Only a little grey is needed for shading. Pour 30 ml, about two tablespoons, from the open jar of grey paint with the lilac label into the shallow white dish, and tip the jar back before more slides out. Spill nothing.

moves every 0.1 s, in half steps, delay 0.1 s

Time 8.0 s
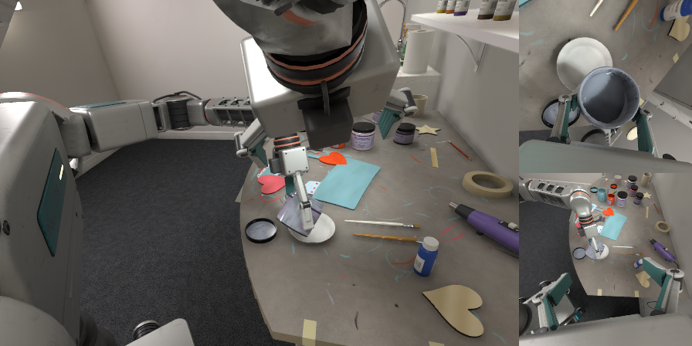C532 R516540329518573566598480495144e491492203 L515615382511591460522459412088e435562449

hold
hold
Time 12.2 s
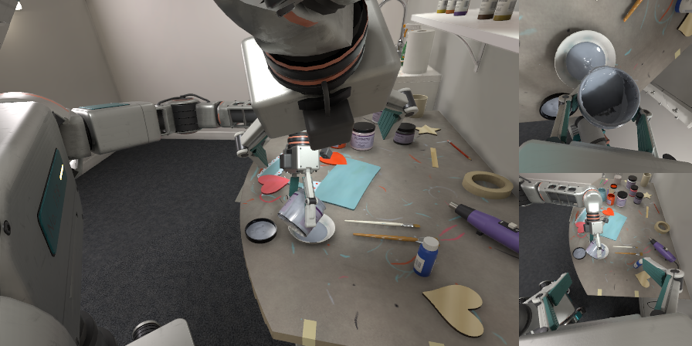C532 R516540329518573566598480495144e491492203 L516616383495585448530452418088e439563444

L498494499517500478500
L500496500513500484500
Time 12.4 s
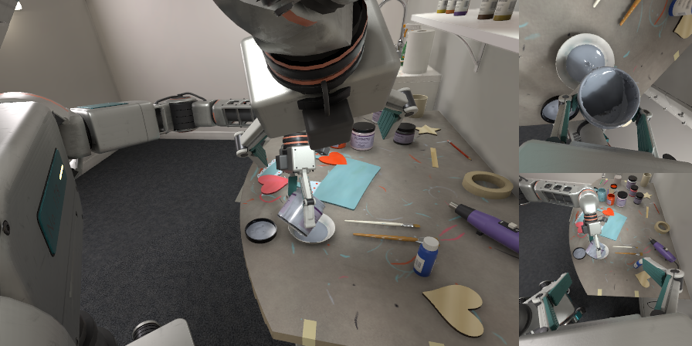C532 R516540329518573566598480495144e491492203 L516616383502588453527455415088e437562447

L500498500508500491500
L502498501504500493500
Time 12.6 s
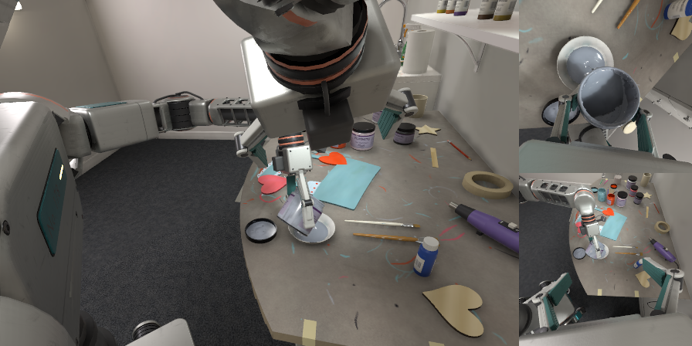C532 R516540329518573566598480495144e491492203 L516615383507590457524457413088e436562448

hold
hold
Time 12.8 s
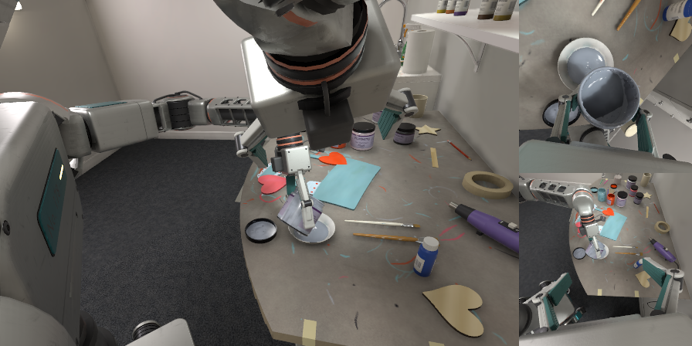C532 R516540329518573566598480495144e491492203 L516615383508591459524458412088e435562448

hold
hold
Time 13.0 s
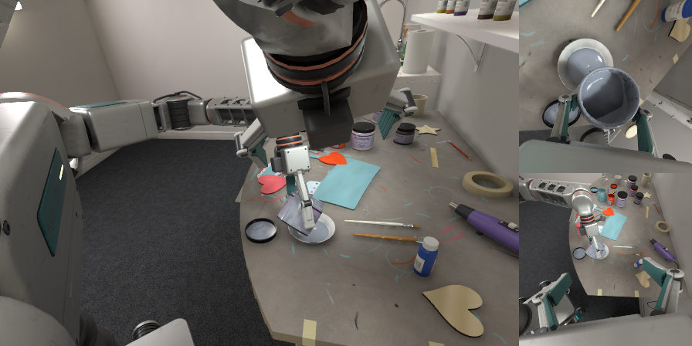C532 R516540329518573566598480495144e491492203 L516615383509591459523458412088e435562449

hold
hold
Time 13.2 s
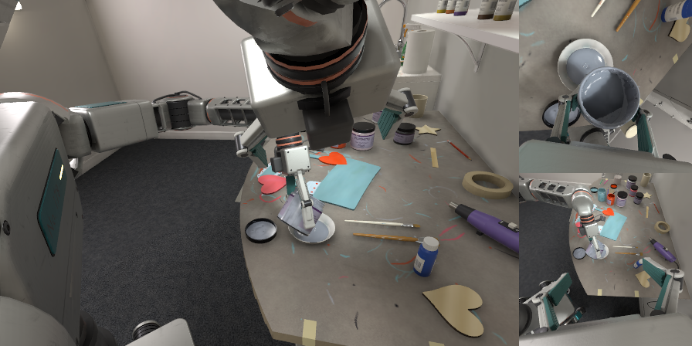C532 R516540329518573566598480495144e491492203 L516615383509591459523458412088e435562449

hold
hold
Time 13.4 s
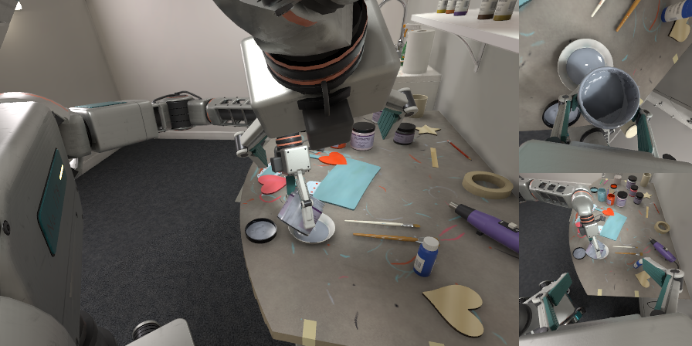C532 R516540329518573566598480495144e491492203 L516615383509591459523458412088e435562449

hold
hold
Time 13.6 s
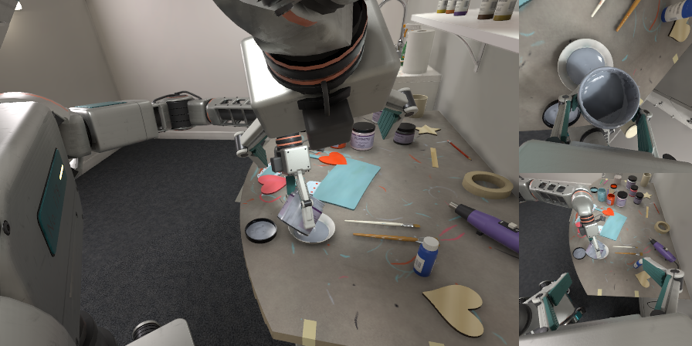C532 R516540329518573566598480495144e491492203 L516615383509591459523458412088e435562449

hold
hold
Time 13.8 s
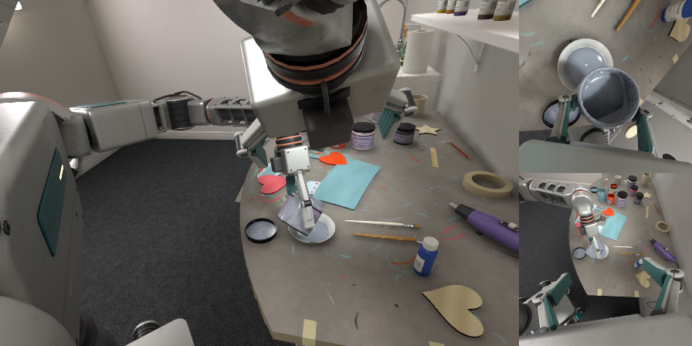C532 R516540329518573566598480495144e491492203 L516615383509591459523458412088e435562449

hold
hold
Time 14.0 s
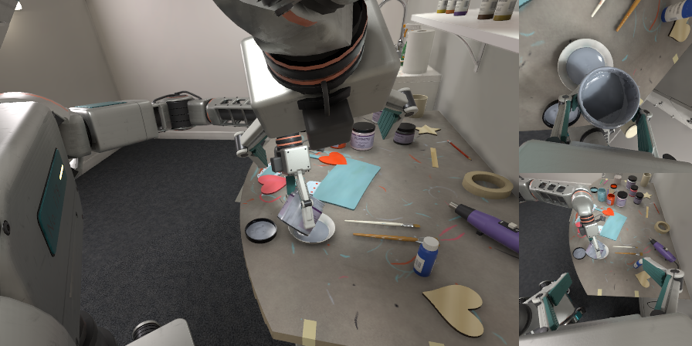C532 R516540329518573566598480495144e491492203 L516615383509591459523458412088e435562449

hold
hold
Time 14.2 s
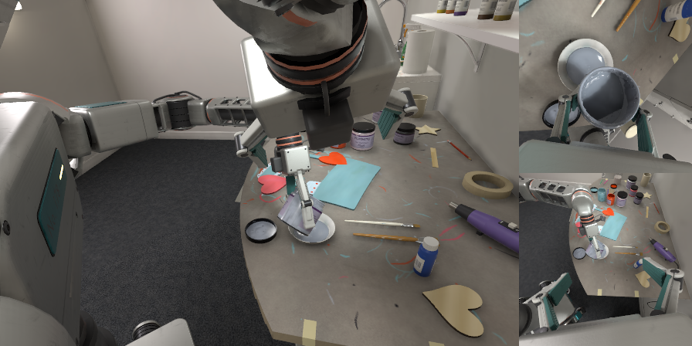C532 R516540329518573566598480495144e491492203 L516615383509591459523458412088e435562449

hold
hold
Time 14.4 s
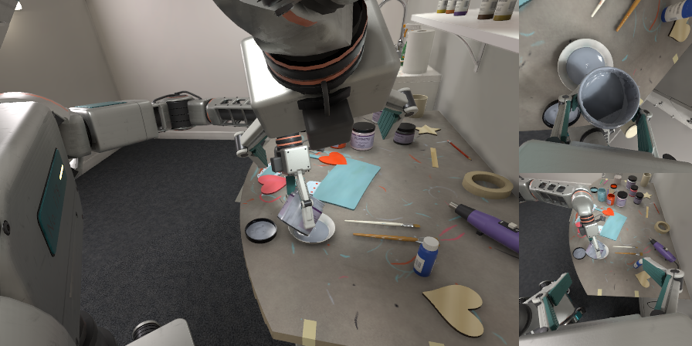C532 R516540329518573566598480495144e491492203 L516615383509591459523458412088e435562449

L503498495502500497500
L510496488503500495500
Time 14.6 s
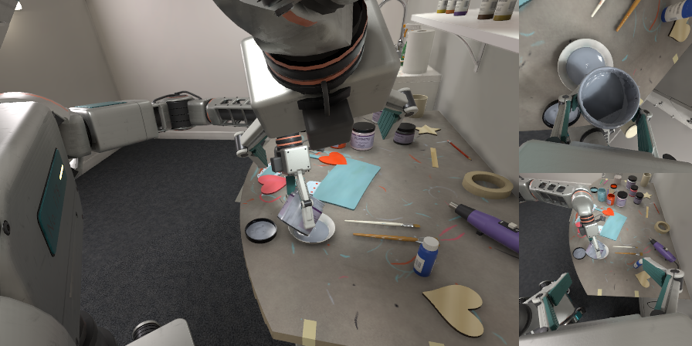C532 R516540329518573566598480495144e491492203 L516615383509591459523458412088e435562449

L517496480508502488500
L525494473512504482500
